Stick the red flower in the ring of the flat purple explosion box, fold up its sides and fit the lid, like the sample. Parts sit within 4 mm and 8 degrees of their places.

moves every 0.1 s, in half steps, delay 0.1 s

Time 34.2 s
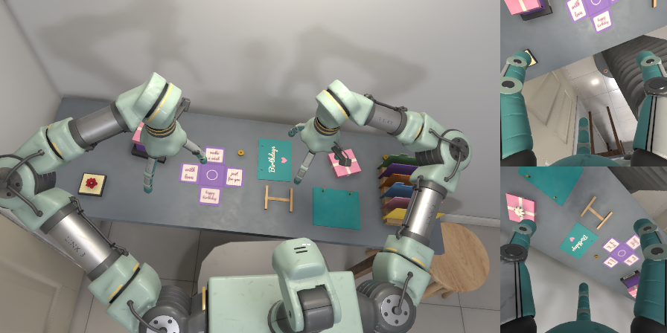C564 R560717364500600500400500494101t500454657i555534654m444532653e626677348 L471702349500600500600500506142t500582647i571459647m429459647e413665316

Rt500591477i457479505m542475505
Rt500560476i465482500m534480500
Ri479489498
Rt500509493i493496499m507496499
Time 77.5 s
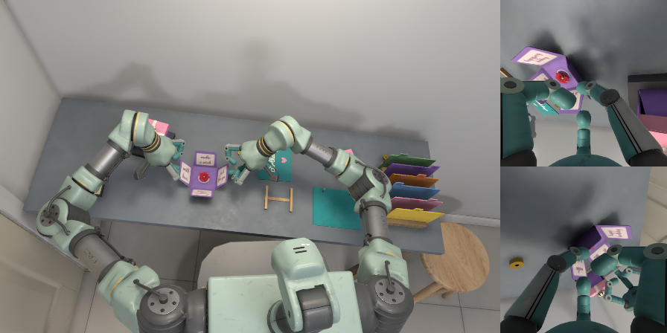C564 R512767373444582486423442473010t500501646i517509608m483510608e606734349 L469767374537593499407537504011t500497646i516490608m483491608e412727316

R479490498501500528500 L526490497499500474500t500503501
R473490499500502535500t500498501 L530488498500500467500
R469492500500502531500 L534490498500500469500
R469496500498504523500 L534494498499500476500
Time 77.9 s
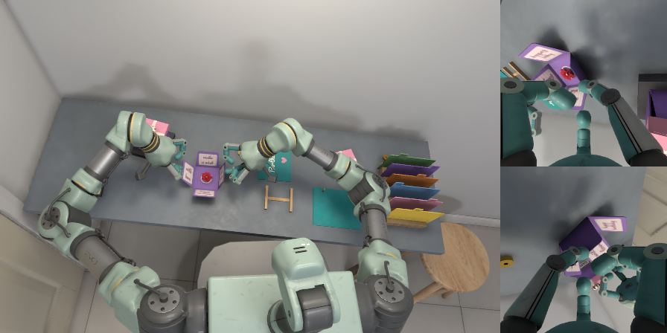C564 R508766373433573487432432473010t500500646i517509608m483510608e607740346 L473766374550587498413550504010t500501647i516490608m483491608e412731314

R471506499499504514500 L530504496499500482500
R479514498 L524514498500500488500
R487514498t500501500 L516514497
R496508499500502502500 Lt500499500
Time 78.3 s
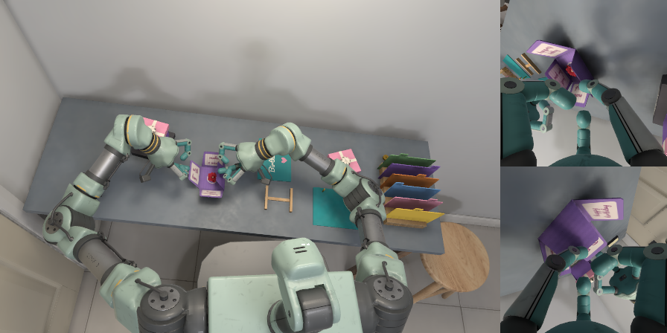C564 R503767373427567488437427475010t500499647i517509608m483510608e605744344 L478767374558581497419558503010t500501647i516490608m483491608e414734313

hold
R502498498
R502496498 Lt500499499
hold
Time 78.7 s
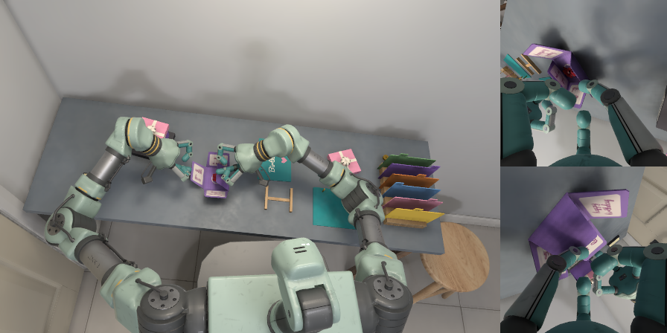C564 R503768373426567488437426475010t500500647i517509608m483510608e604745344 L478767374559581498419559504010t500500647i516490608m483491608e414735313

R510496498 L494496499
R524496498 L480496500
R538496497 L465496500
R546498495 L457496500
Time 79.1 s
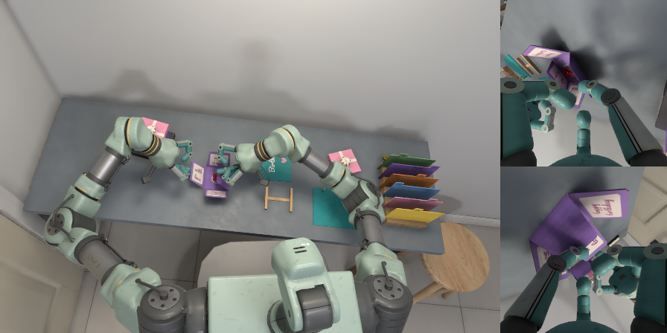C564 R504767373426567488437426475010t500500647i517509608m483510608e607744343 L477767374559581498419559503009t500500646i516490608m483491608e413734313

R548498495 L455498498
R548498495 L455498498
R542498496 L463498499
L477496498
